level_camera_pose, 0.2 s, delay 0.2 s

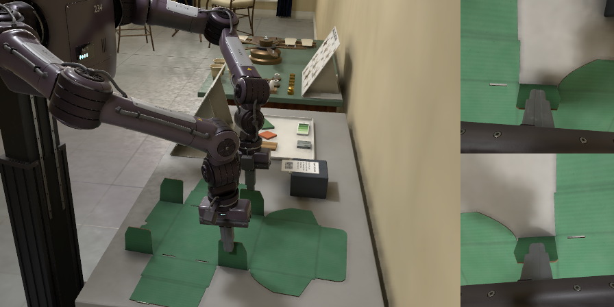R 12 691 931, 10 99 5, -97 9 23, 0. L 74 692 1196, 6 99 -9, 97 -8 -22, 0. Base. Camera 1546, 1 44 90, 100 -2 0
R503673483510599505403509523000 L518673549506599491597492478000 B500500500

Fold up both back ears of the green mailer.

R506682494504598520403500523001 L516682538495598480597500477000
